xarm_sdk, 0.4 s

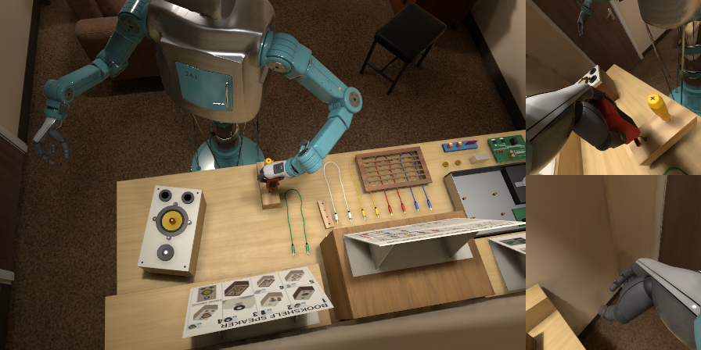R 498 -391 1127, 55 54 -64, 70 -71 0, 20, tips 15 22 124, 16 71 125, 6 43 74. L 308 309 1018, -4 -2 -100, -35 94 -1, 36, tips 11 -21 124, 24 -72 126, 6 -71 125. Base. Camera 805 370 2238, -38 -7 -92, -28 96 4
right.set_servo_cartesian([498.1, -390.6, 1127.3, 179.6, -50.0, 45.1])
right.set_gripper_position(175)
right.move_thumb(15.1, 22.3, 123.9)
right.move_index(15.6, 71.0, 124.8)
right.move_middle(6.1, 43.1, 74.2)
left.set_servo_cartesian([307.5, 309.0, 1018.0, -179.4, -2.5, -159.5])
left.set_gripper_position(318)
left.move_thumb(11.4, -20.8, 123.8)
left.move_index(23.7, -71.9, 125.7)
left.move_middle(5.9, -71.5, 125.4)
base.move(0.0, 0.0, 0.0)

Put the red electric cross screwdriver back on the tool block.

right.set_servo_cartesian([497.8, -390.9, 1127.2, 179.6, -50.1, 45.0])
right.set_gripper_position(176)
right.move_thumb(15.0, 22.3, 123.9)
right.move_index(15.5, 70.8, 124.8)
right.move_middle(6.1, 43.2, 74.5)
left.set_servo_cartesian([307.6, 309.2, 978.4, -179.4, -2.4, -159.5])
left.set_gripper_position(185)
left.move_thumb(15.8, -52.7, 113.8)
left.move_index(21.8, -55.1, 121.5)
left.move_middle(5.6, -55.4, 119.6)
base.move(-0.1, 0.0, 0.0)
